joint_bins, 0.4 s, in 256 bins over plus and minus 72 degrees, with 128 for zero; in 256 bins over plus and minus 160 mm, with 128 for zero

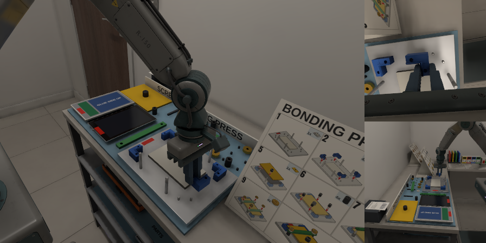R joints -10 41 -48 114 37 37 36, 466 -243 901, 0 -15 -99, -100 9 -1, 15. Torso joints 528. Base. Camera 162 -456 1323, 62 53 -58, 69 -72 7

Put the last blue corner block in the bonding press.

129 122 129 140 129 120 118 1 128 128 128 128
